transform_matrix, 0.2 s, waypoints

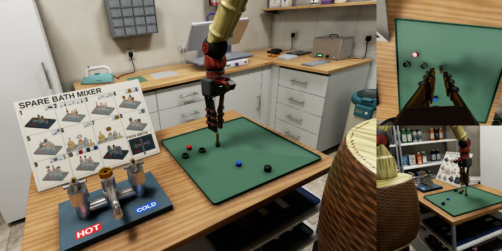R 626 33 102, 0 2 -100, 2 -100 -2, 22. Base. Camera -19 533 486, 78 -46 -42, -54 -84 -7
matrix: 1.000 0.024 -0.004 0.626 0.024 -1.000 0.016 0.033 -0.003 -0.016 -1.000 0.102; gripper: 0.022
base: 0.000 0.000 0.000

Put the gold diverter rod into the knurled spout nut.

matrix: 1.000 0.010 -0.001 0.628 0.010 -1.000 0.009 0.026 -0.001 -0.009 -1.000 0.097
